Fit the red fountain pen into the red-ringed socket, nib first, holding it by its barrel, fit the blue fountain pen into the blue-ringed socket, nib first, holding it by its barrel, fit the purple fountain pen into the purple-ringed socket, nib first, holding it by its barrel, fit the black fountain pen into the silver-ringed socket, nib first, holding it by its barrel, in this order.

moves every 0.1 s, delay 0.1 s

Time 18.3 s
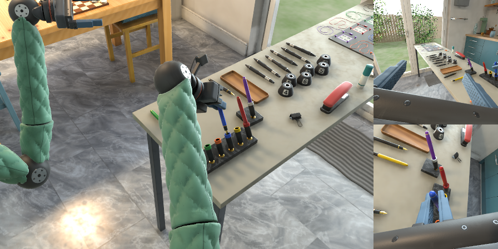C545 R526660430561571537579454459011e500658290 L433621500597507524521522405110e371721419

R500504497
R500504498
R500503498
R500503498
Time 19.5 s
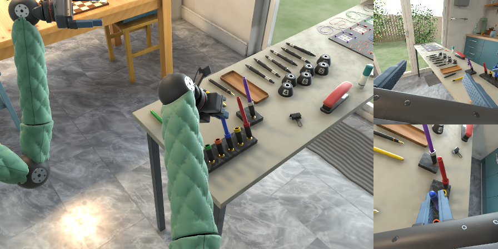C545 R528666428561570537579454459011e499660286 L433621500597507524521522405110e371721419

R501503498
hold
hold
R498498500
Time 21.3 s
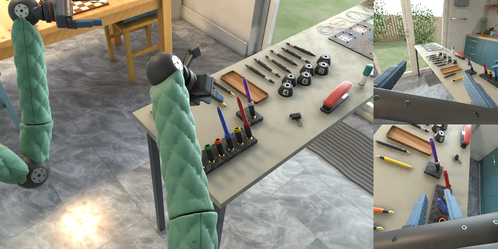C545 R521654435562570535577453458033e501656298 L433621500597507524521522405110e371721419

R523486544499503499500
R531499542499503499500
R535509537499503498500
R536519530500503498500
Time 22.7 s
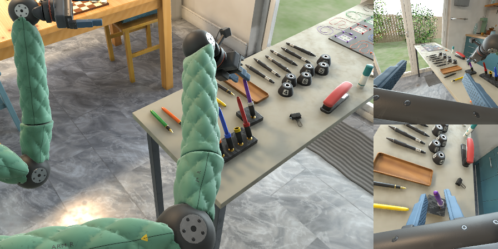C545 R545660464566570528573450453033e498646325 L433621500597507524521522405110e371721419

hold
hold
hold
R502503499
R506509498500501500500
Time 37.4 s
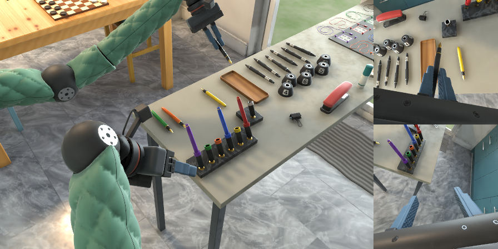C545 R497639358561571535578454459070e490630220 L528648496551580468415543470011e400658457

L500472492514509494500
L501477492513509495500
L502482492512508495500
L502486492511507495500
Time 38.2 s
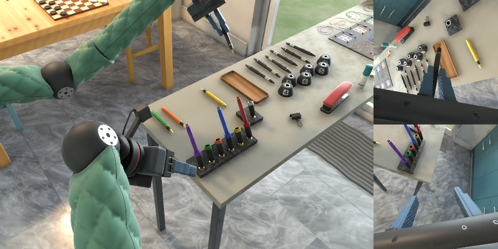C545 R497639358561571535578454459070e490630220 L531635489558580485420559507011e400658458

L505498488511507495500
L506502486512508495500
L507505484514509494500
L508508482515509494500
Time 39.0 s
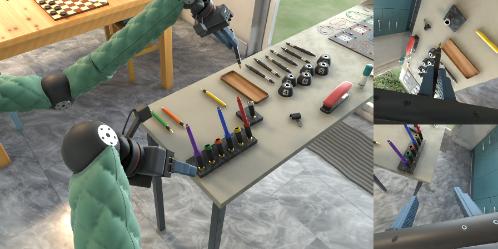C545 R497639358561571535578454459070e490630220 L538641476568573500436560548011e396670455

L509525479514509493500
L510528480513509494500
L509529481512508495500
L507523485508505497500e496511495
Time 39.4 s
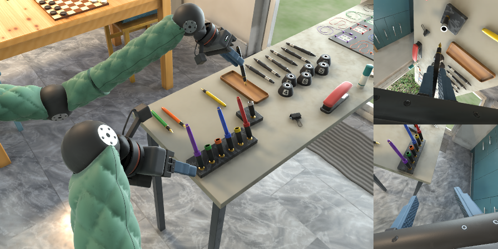C545 R497639358561571535578454459070e490630220 L542651468574567505447554565011e393677453

L504516490504502498500
L501507495
L499502498
hold
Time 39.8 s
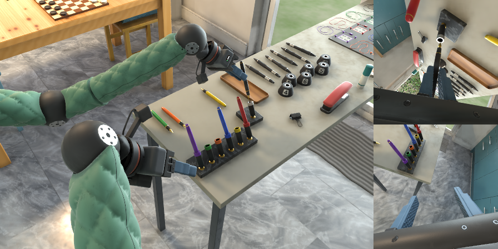C545 R497639358561571535578454459070e490630220 L545660464576565507451550572011e391682452

hold
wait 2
L498496500
hold
hold
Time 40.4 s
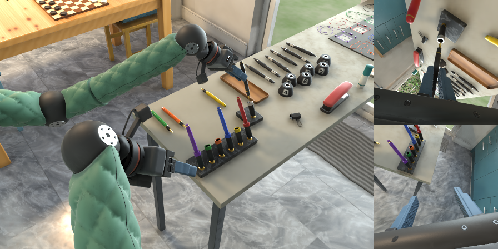C545 R497639358561571535578454459070e490630220 L545659464576565507451550572011e391682452

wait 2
L499500499
L500502498
L500503498
L500503498
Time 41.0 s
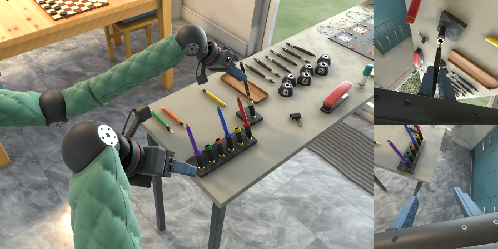C545 R497639358561571535578454459070e490630220 L545660463576565507451550572011e391682451

L500503498
L500503498
L500503498
L500503497
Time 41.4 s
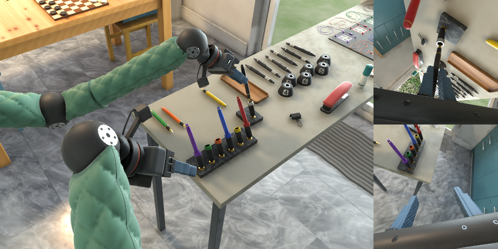C545 R497639358561571535578454459070e490630220 L546662463576565507451550572011e391683451

L500503497
L500503498
L500503498
L500503498
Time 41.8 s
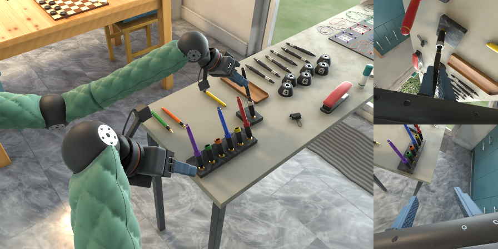C545 R497639358561571535578454459070e490630220 L546664461576565507451550572011e391683450

L500503497
L500503497
L500503498
L500503498
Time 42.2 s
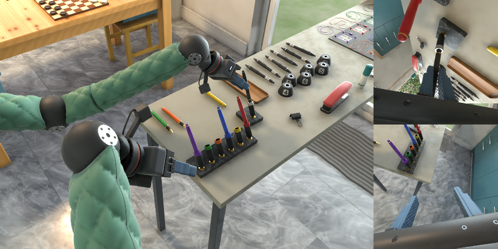C545 R497639358561571535578454459070e490630220 L547666460576565507451550572011e391684449

L500503498
L500502498
L500502498
L500503498
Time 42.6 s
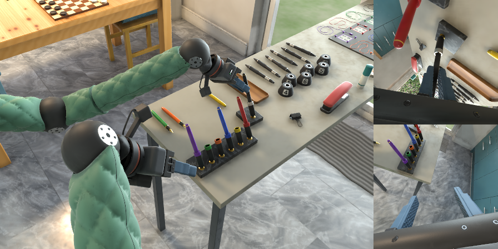C545 R497639358561571535578454459070e490630220 L548668459576565507451550572011e391685448

L500503498
L500502498
hold
hold
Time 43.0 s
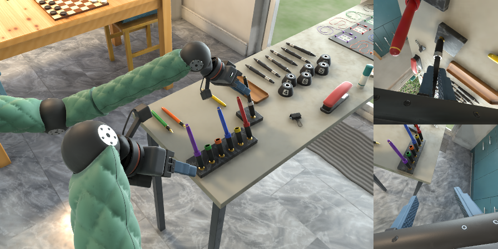C545 R497639358561571535578454459070e490630220 L548670459576565507451550572011e391686447

hold
L499498500500500500522
hold
hold
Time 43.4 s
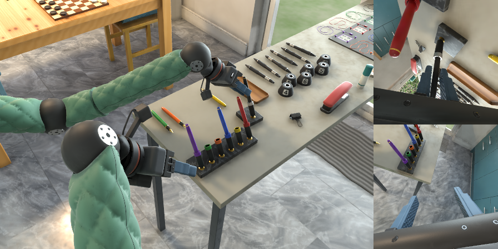C545 R497639358561571535578454459070e490630220 L548670459576565507451550572028e391686447

L498498500
hold
hold
L494490502
L487481503500500500513
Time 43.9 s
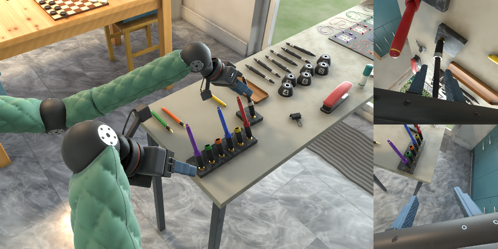C545 R497639358561571535578454459070e490630220 L548669459576565507451550572033e391686448

L478471502
L472465498500500500531
L467461493
L465461487500500500514
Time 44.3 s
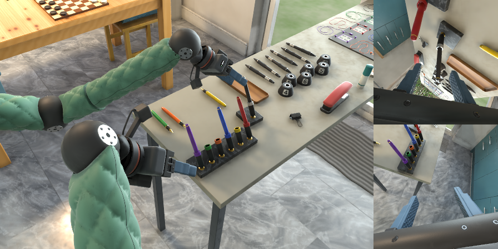C545 R497639358561571535578454459070e490630220 L537656458576565507451550572064e388686452

L467465483e495499507
L470468484
L476475489
L484483493
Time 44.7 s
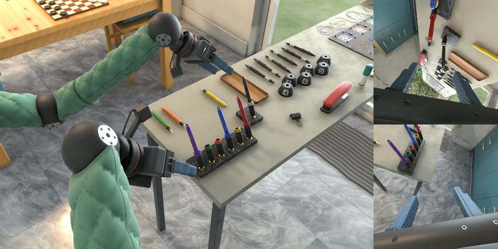C545 R497639358561571535578454459070e490630220 L525643452576565507451550572070e385686455

L491491496
hold
L498498500
hold
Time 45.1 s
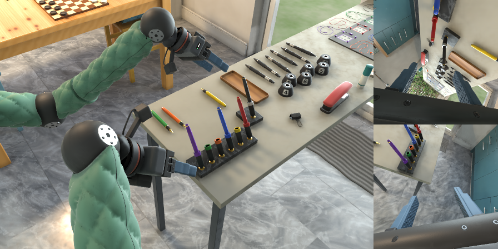C545 R497639358561571535578454459070e490630220 L523642451576565507451550572070e385686455

hold
hold
hold
L499498500
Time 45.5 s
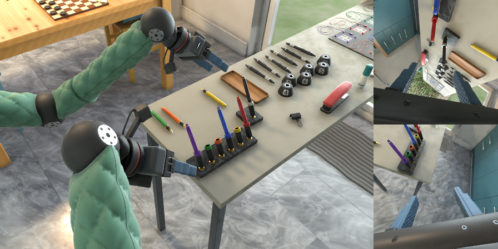C545 R497639358561571535578454459070e490630220 L523641451576565507451550572070e385686455

hold
hold
hold
hold
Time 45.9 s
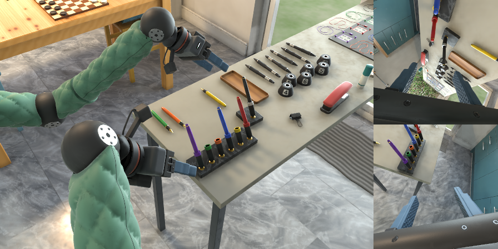C545 R497639358561571535578454459070e490630220 L523641451576565507451550572070e385686455

done
